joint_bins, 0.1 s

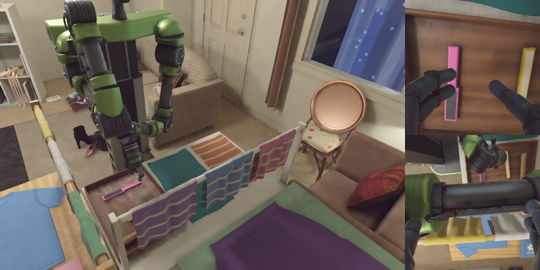R joints 2 78 132 2 110 -1, 249 -234 599, 0 0 -100, 100 0 0, 126, tips 0 -75 146, 12 74 147, -12 74 147. L joints -61 11 111 -35 -99 -132, 357 -147 115, 0 1 -100, 100 1 0, 41, tips 0 29 146, 12 -29 147, -12 -29 147. Torso joints 561. Base. Camera 1206 -457 1004, -62 51 -59, 61 79 5

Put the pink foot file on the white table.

128 128 128 128 128 128 255 128 128 128 128 128 128 128 128 128 127 130 125 127 129 130 81 128 128 128 128 128 128 128 128 128 128 128 128 128
